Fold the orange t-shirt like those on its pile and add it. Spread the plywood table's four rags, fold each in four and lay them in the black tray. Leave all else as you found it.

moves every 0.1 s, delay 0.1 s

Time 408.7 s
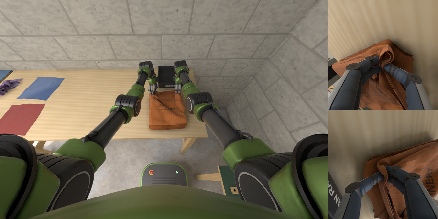C558 R530677404500592460496460408000t500494641i512509645m488508645e543607325 L480676401501591459548536580000t500507642i512489646m488491645e458610324 E500558

R503501505506500500500t500508497i500490496m500490496 L499502506t500491496i500511495m500510496
R503500504t500498501i500499499m500499499 L499501505505501500500t500493497i500510496m500508497
R502500504504500500500t500491503i500505501m500505501 L499501504t500496499i500507497m500505498
R502499504t500488504i500508501m500508501 L498501503504500500500t500504502i500500499m500498500
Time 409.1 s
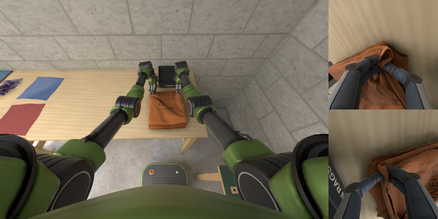C558 R531677406500594466496466406000t500493642i512509645m488510646e543611323 L480677403501593464549531582001t500507642i512489646m488491645e458612324 E500558

R501499503503500499500t500488503i500509501m500508501 L499500504504500500500t500510503i500495500m500493501
R501498503504500500500m500508501 L499499503504500500500t500511503i500494501m500492502
R501499503504500500500t500493501m500507500 L499499504504500500500t500511502i500492501m500490502
R501499503504500500500t500492501i500504500m500506500 L499499503504500500500i500493501m500491501
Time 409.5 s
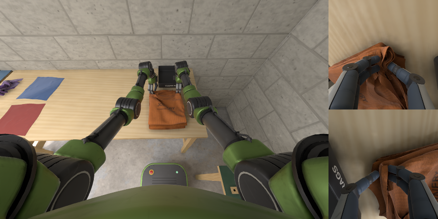C558 R531677408500595470496470405021t500482645i512518646m488520647e544612322 L479677405501595468549528583018t500518645i512483646m488484646e458613322 E500558

R501499503504500500500t500492501m500502500 L499499504504500500500i500492500m500490500
R501499504504500500500t500490501i500504500m500502500 L499499504504500500500t500503500i500493500m500491500
R501499504505500500500 L499498504505500500500t500503500i500494500m500492500
R501499504504500500500t500498500i500503500m500502500 L499498504t500504500i500495500m500493500
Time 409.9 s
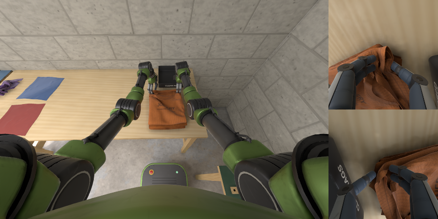C558 R532677409500596474496474404034t500472646i512522646m488523647e544614321 L479677407501596472549524584032t500523646i512474647m488474647e457615321 E500558

R500498503504500500500t500502499 L499498503504500500500t500504500m500498500
R500498502 L499499502m500502500
R500499501502500500500 L499499500502500500500t500499500m500501500
Rt500501500 Lt500492498i500505499m500504499
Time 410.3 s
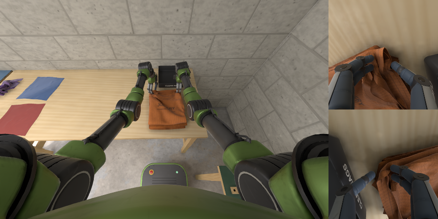C558 R532677411500597477496477403034t500474645i512524646m488525647e544615320 L479677408501597475549521585037t500526646i512471647m488472646e457616320 E500558

Lt500486496i500511498m500508498
Lt500484494i500514497m500511497
Lt500490497i500509498m500508498
Lt500497500i500504500m500504500
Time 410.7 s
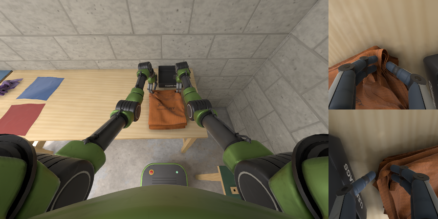C558 R532677411500597477496477403033t500474645i512524646m488525647e544615320 L479677408501597476549521585014t500512641i512482645m488480644e457616320 E500558

Lt500502502i500500501m500500501
Lt500504503m500499502
Li500498501m500498501
Lt500503502
hold
